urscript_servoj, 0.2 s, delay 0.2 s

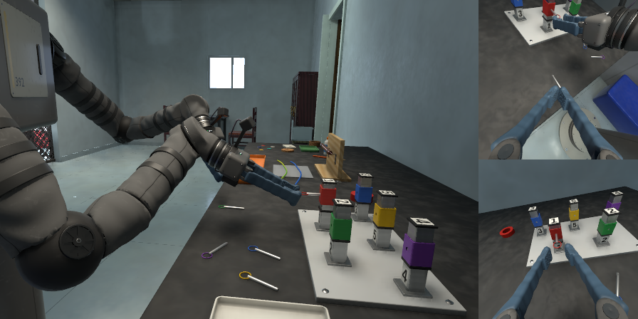R joints 28 14 -48 107 7 -109 -81, 629 -135 904, 84 -32 -44, -36 -93 0, 29. L joints 34 40 -40 112 -130 79 -39, 515 72 895, 22 -67 -70, -91 -41 11, 0. Camera 359 -707 1103, 25 95 -20, 97 -25 2
servoj([0.4969, 0.2467, -0.8435, 1.8595, 0.1199, -1.8996, -1.4190]) # right
rq_move(195) # right
servoj([0.5912, 0.6934, -0.7039, 1.9512, -2.2715, 1.3784, -0.6794]) # left
rq_move(255) # left

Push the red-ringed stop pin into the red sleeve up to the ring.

servoj([0.4753, 0.2502, -0.8703, 1.8713, 0.0759, -1.8988, -1.3940]) # right
servoj([0.5913, 0.6934, -0.7042, 1.9518, -2.2725, 1.3785, -0.6786]) # left
